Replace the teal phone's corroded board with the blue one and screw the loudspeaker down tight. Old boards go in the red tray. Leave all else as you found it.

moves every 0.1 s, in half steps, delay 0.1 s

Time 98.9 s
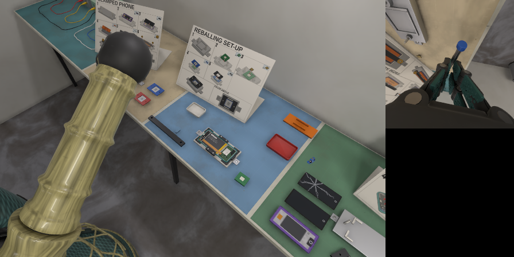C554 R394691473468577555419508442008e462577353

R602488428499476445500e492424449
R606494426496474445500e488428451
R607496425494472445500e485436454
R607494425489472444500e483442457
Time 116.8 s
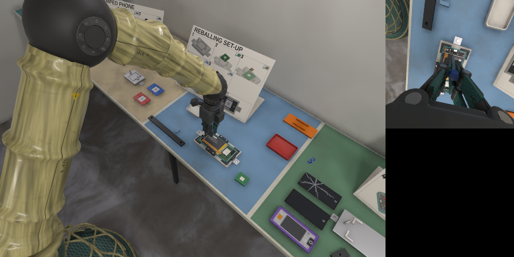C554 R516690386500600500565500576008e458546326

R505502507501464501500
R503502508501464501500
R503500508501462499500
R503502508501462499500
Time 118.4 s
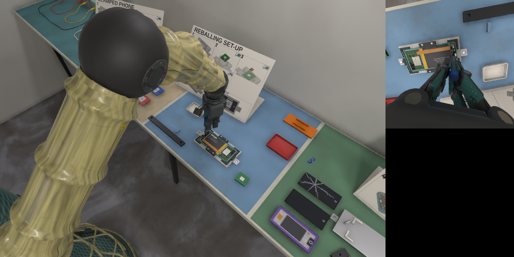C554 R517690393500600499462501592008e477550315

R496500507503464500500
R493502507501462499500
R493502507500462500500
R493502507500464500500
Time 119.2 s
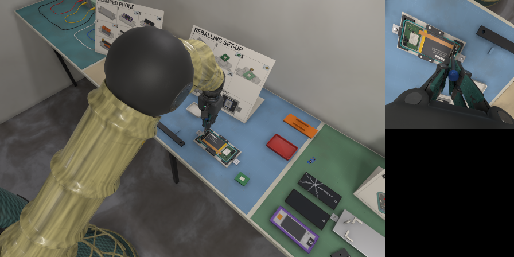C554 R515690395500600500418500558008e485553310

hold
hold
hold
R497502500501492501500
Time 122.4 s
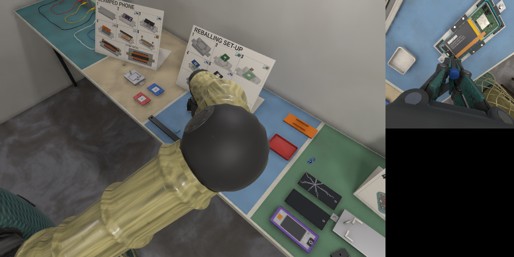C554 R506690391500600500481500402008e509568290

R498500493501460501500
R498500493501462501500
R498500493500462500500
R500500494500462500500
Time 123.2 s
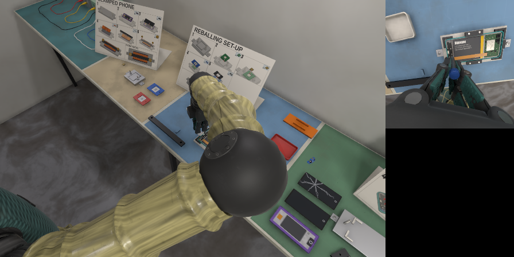C554 R506690388500600500540500408008e515573284

R503502494500462500500
R503502494500462500500
R503502494500462500500
R504500496500462500500
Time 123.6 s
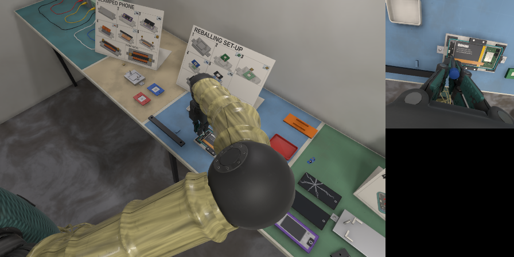C554 R507690386500600500567500426008e519577280

R504502496500462500500
R504502496500462500500
R504500496500460500500
R506500497499460501500
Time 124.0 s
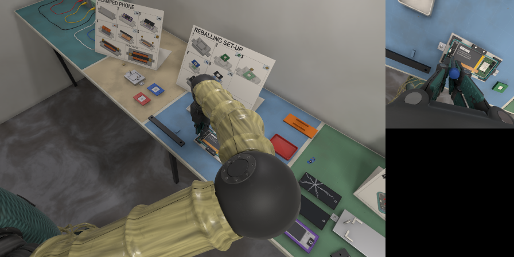C554 R508690385500600500586500449008e521580278

R506500497499462501500
R504500498500470500500
hold
hold
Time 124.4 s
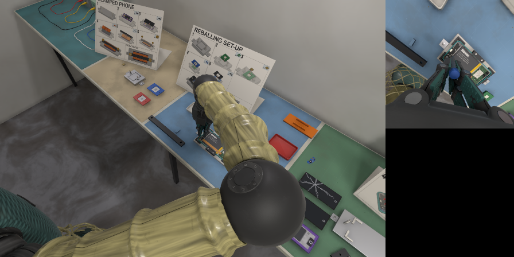C554 R509690385500600500595500468008e522582277

R499500501500500500500
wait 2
R499496499
R497494500500508500500
R492496503500544500500
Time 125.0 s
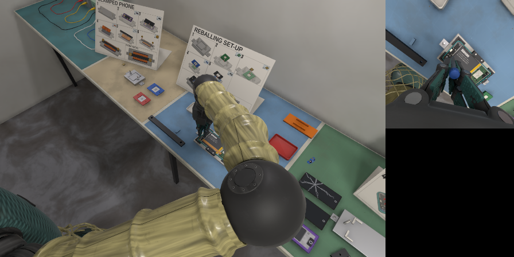C554 R509690385500600500594500466008e522581276

R486498509500580500500
R485498513500600500500e470462530
R486498515500606500500e467460532
R491498516499608499500e462458538
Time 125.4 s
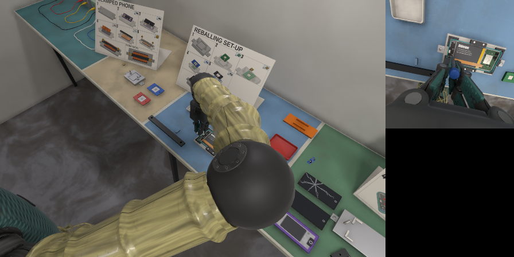C554 R506690387500600500551500414008e516574283

R494498519499610499500e456456541
R495498520500612500500e452456543
R499498518500612500500e451456544
R506498517499612499500e448460547
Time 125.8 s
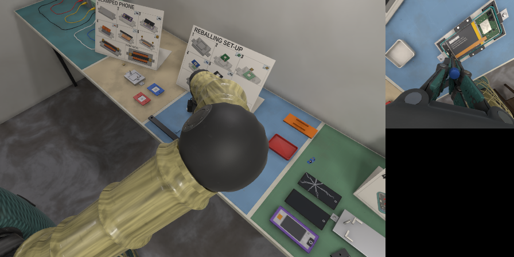C554 R506690391499600500470500405008e506564292

R511498518499614499500e445462548
R513500515501612499500e444464546
R515498511501612499500e442466545
R516498506499612499500e442470545
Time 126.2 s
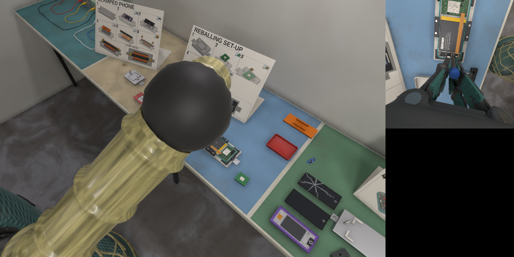C554 R509690395500600500408500460008e494556302

R519500503499612499500
R520500499500612500500
R518498495500610500500
R517496491499612499500
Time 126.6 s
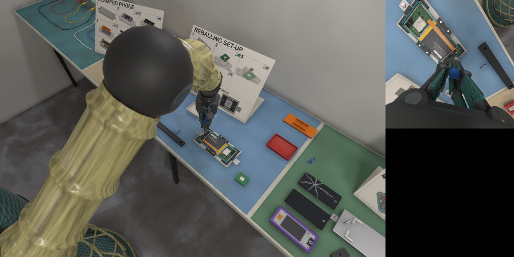C554 R513690394499600500409499542008e482551311

R515498489499612499500
R511500485499612499500
R509500481499610499500e438488541
R505498480500612497500e436490539
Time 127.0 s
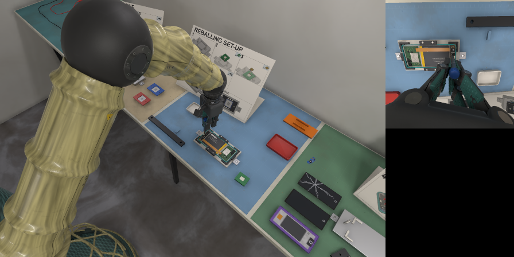C554 R516690391500600500471500596008e468548321

R499498480499612499500e432492541
R495498482500612500500e428498545
R492500482500612500500e427502547
R488500484499612499500e424506550
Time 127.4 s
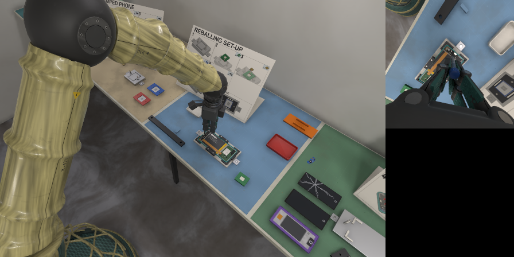C554 R515690387500600500554500584008e452547330

R485498486499610499500e421510550
R483500489499610499500
R481500494500612500500
R480500498500612500500
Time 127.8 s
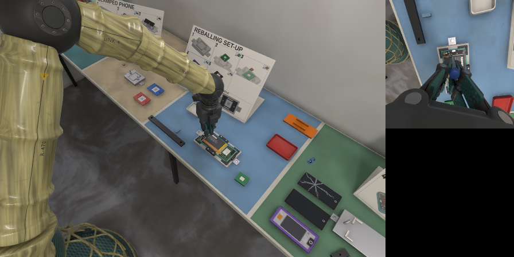C554 R512690385500600500599500516008e435550341

R480500501499610499500
R482500505499602499500e432534544
R483498509500594500500e465516520
R488500508500580500500e496498499
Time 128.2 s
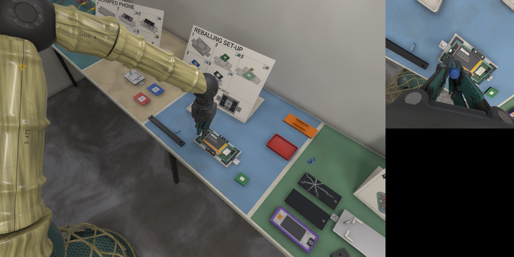C554 R508690386500600500581500442008e422556350

R494500503500546500500e505494494
hold
hold
R500500500500500500500
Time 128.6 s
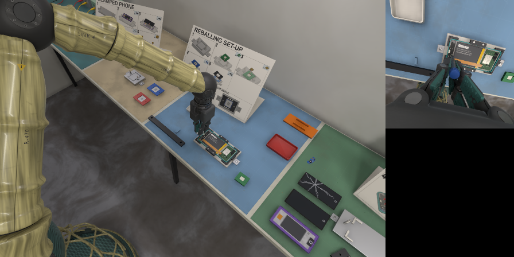C554 R507690387500600500568500427008e422555349

hold
hold
hold
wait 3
R499500499
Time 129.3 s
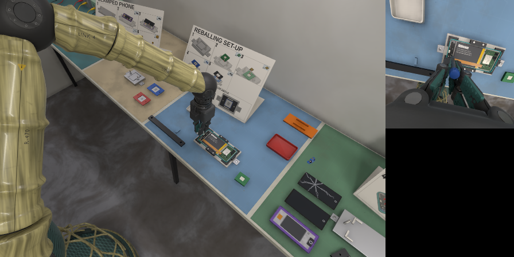C554 R507690387500600500568500427008e423555349

hold
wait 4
R501498501
hold
R500500500
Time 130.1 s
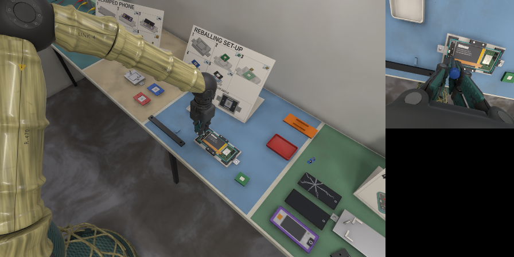C554 R507690387500600500568500427008e423556349

hold
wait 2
R500500500500490500500
R503500497500474500500
R504500496500464500500
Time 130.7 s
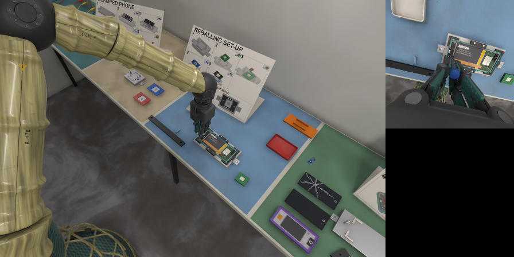C554 R507690386500600500574500433008e424555348

R504500496500462500500
R504498498500462500500
R506498497500460500500
R504500496501460501500
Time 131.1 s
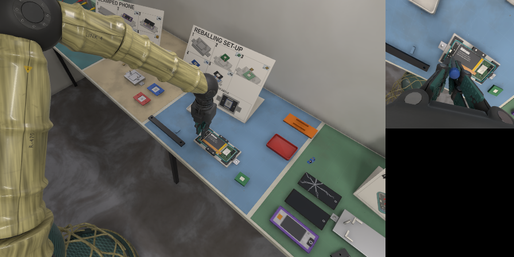C554 R509690386500600500591500457008e430552344

R504502496501462501500
R508502497500462500500
R508500497500462500500
R507500498500462500500
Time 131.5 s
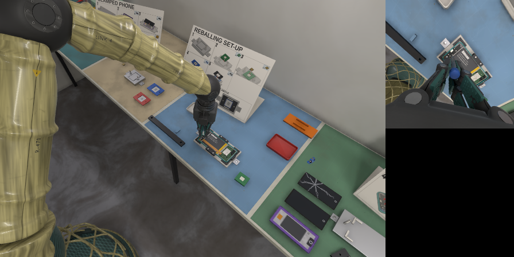C554 R510690385500600500599500486008e437549340

R508500500500462500500
R507500501500460500500
R506502503500460500500
R506502503500462500500
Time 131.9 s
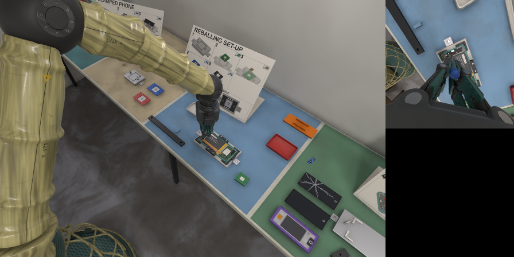C554 R512690385500600500599500516008e443548336

R504500501500462500500
R504502501500462500500
R504502501500462500500
R506502503500462500500
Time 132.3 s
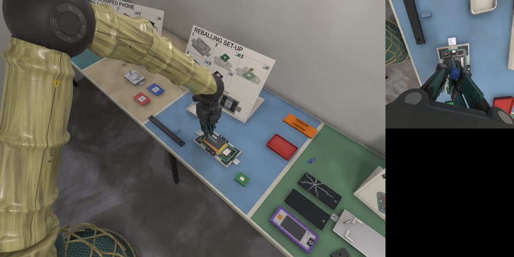C554 R513690385500600500590500543008e448547332

R506500503500462500500
R506500503500462500500
R506502505500462500500
R505500507500460500500
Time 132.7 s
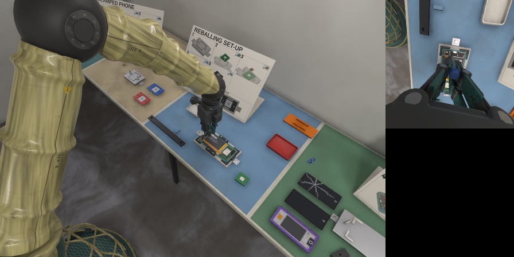C554 R514690386500600500574500567008e454546329

R503500506500460500500
R503500506500462500500
R503502506500462500500
R503500506501462501500
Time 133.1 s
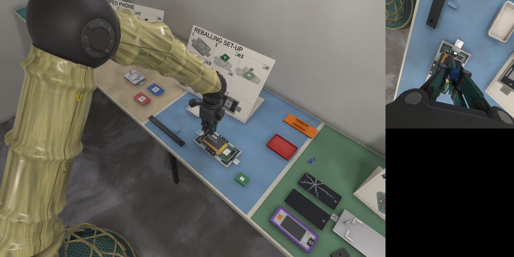C554 R515690387500600499551501586008e459547326

R503500506501462501500
R503502506501462499500
R502500507501462499500
R500502508500462500500
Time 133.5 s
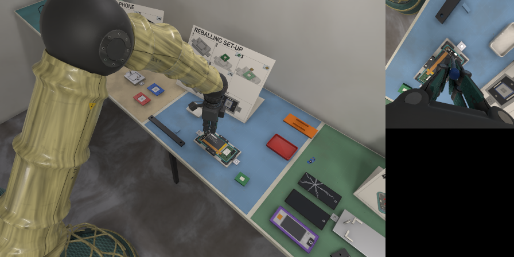C554 R516690389500600500524500597008e465547322

R502502507500460500500
R499502507500460500500
R497502506500462500500
R497500506500462500500
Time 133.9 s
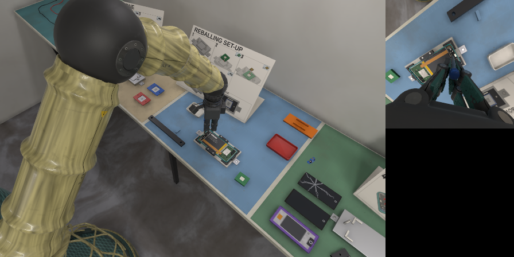C554 R516690390500600500494500600008e470548319

R497502506500462500500
R499502507500462500500
R497502506500462500500
R497500506500462500500
